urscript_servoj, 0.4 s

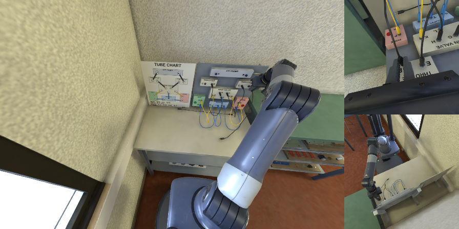R joints 29 51 41 17 62 -35, 695 -292 1032, 50 1 -87, -2 100 0, 11. Torso joints 463. Camera 20 161 1486, 66 7 -75, 11 -99 0
servoj([0.5137, 0.8921, 0.7183, 0.2936, 1.0884, -0.6121])
rq_move(230)
set_torso([0.463])

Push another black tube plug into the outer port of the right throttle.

servoj([0.4978, 0.9479, 0.6192, 0.2813, 1.1250, -0.5818])
rq_move(255)
